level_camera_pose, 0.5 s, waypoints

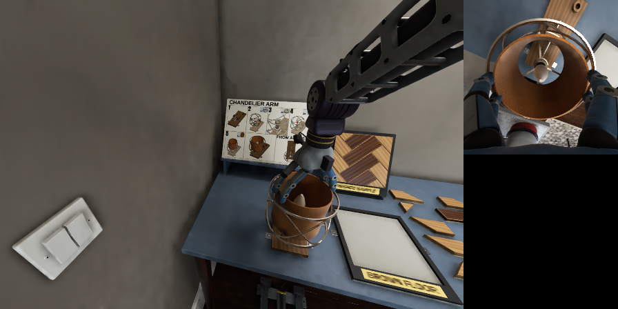R 205 339 360, 0 100 0, 97 0 25, 126, tips 19 -79 143, 18 80 143, -18 79 143, -18 -78 144. Base. Camera 590, 0 53 85, 100 0 0
R551585340500600500597500525126t500500500i500500500m500500500r500500500 B500500500

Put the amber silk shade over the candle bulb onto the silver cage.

Rt500490493i500508494m500509494r500491493
